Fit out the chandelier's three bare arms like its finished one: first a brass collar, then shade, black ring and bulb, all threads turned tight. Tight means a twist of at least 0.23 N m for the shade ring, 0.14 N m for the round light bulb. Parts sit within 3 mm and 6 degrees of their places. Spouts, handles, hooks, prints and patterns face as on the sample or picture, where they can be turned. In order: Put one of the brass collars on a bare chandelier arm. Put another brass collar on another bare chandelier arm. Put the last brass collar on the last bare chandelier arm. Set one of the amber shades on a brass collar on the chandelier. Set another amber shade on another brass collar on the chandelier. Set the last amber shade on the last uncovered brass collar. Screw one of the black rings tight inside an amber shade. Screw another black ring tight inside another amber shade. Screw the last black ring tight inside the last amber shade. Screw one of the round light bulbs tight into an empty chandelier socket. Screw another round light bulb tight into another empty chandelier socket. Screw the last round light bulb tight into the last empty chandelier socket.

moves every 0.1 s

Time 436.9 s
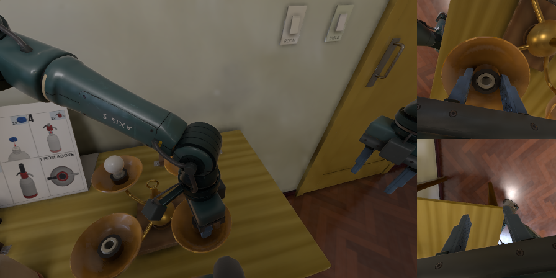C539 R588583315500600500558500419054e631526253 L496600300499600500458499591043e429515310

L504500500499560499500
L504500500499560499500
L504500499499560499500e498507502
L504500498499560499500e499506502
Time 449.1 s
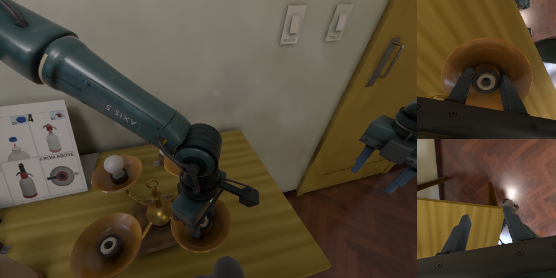C539 R588583315500600500558500419054e630526253 L497601300500600500440500420044e435505307

L500500500500559500500
L500500501500561500500
L501500501500560500500
L501500501500560500500
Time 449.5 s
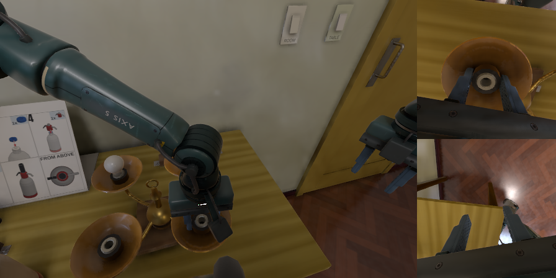C539 R588583315500600500558500419054e631526253 L496601300499600500400499496044e432510309

L501500501500561500500e496508503
L502500501500561500500
L502500501500561500500
L503500501500561500500
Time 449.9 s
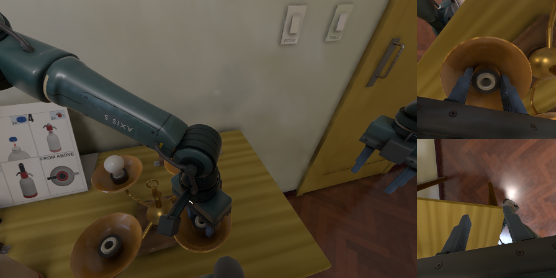C539 R588583315500600500558500419054e631526253 L496601300499600500426499567044e430514310

L503500501500561499500e498507502
L503500501500561499500
L504500500500561499500
L504500500499561499500
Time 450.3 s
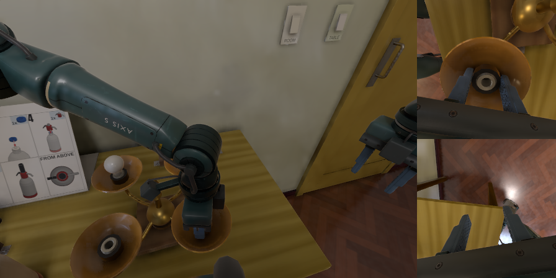C539 R588583315500600500558500419054e631526253 L496601300499600500505500600044e428518311

L504500499499561499500e499506502
L504500499499561499500e500505501
L503500498499561500500e499507502
L503500498499561500500
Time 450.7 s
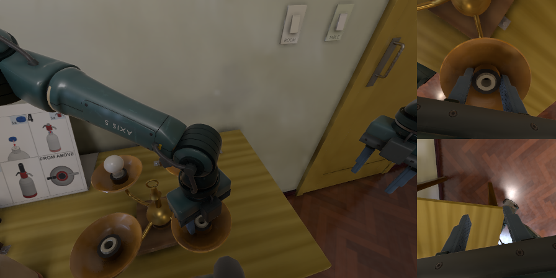C539 R588583315500600500558500419054e631526253 L496601301499600501581500559044e427520312

L503500498499561500500e500506502
L502500497499561500500
L502500497499561500500
L502500497499561500500e501504501
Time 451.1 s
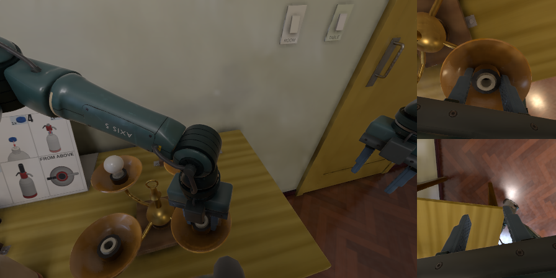C539 R588583315500600500558500419054e631526252 L496602301500600501594500465044e426523312

L501500497499561501500
L501500497499561501500
L500500498499561501500
L500500498500557501500e501502501
